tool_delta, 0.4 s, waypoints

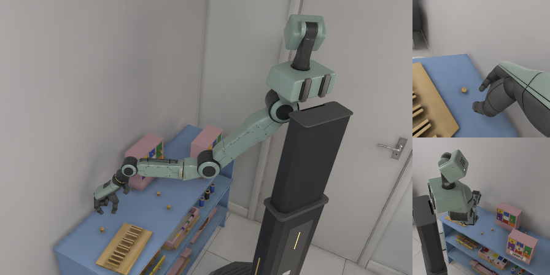R -356 1284 1207, 7 100 -6, -99 6 -9, 19, tips 19 30 149, 20 83 150, 8 53 89, -14 49 79. Base. Camera 1375, 4 57 82, 100 -8 0

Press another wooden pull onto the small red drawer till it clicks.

R525523525489524523499t500500500i499500500m500500500r500500500
